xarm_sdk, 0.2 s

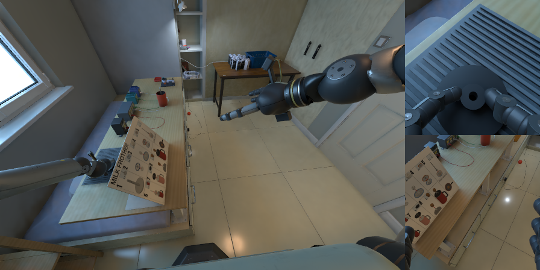R 480 -168 498, 64 44 -63, 57 -82 0, 126, tips 0 -75 145, 23 74 147, 0 74 147, -23 74 147. L 635 529 36, 57 41 -71, 59 -81 1, 22, tips 0 22 144, 23 -95 135, 0 -18 145, -23 -95 135. Base. Camera 135 -8 740, 70 -7 -71, -10 -99 0
right.set_servo_cartesian([479.7, -168.4, 497.9, 179.7, -51.2, 34.8])
right.set_gripper_position(850)
right.move_thumb(0.0, -75.3, 145.1)
right.move_index(23.0, 73.6, 146.7)
right.move_middle(0.0, 73.6, 146.7)
right.move_ring(-23.0, 73.6, 146.7)
left.set_servo_cartesian([635.4, 528.9, 36.0, 179.5, -45.0, 36.2])
left.set_gripper_position(151)
left.move_thumb(0.0, 21.6, 144.1)
left.move_index(23.0, -95.5, 135.1)
left.move_middle(0.0, -18.4, 145.5)
left.move_ring(-23.0, -95.1, 135.2)
base.move(0.0, 0.0, 0.0)

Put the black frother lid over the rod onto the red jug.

right.set_servo_cartesian([479.9, -168.2, 497.9, 179.7, -51.2, 34.9])
left.set_servo_cartesian([631.0, 525.9, 59.6, 180.0, -44.5, 36.4])
left.set_gripper_position(49)
left.move_thumb(0.0, 11.6, 141.1)
left.move_index(23.0, -88.5, 140.1)
left.move_middle(0.0, -4.4, 140.5)
left.move_ring(-23.0, -88.2, 139.2)
base.move(0.1, -0.1, 0.0)
